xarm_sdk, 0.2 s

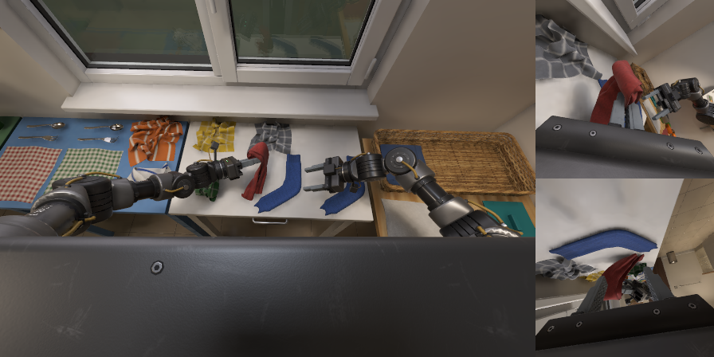R 444 -142 909, 11 79 -60, -99 14 0, 64. L 520 42 915, 38 -91 -16, -64 -39 67, 4. Base. Head 0 64. Camera 112 0 1603, 44 0 -90, 0 -100 0
right.set_servo_cartesian([444.5, -142.5, 908.6, 179.8, 53.1, -98.1])
right.set_gripper_position(498)
left.set_servo_cartesian([519.8, 41.7, 915.3, 103.4, -46.5, 13.1])
left.set_gripper_position(30)
base.move(0.0, 0.0, 0.0)
head.move(0.1, 64.2)

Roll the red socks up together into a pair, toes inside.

right.set_servo_cartesian([443.7, -142.6, 909.4, 180.4, 54.7, -97.2])
left.set_servo_cartesian([514.7, 37.2, 927.0, 95.2, -54.4, 17.1])
left.set_gripper_position(37)
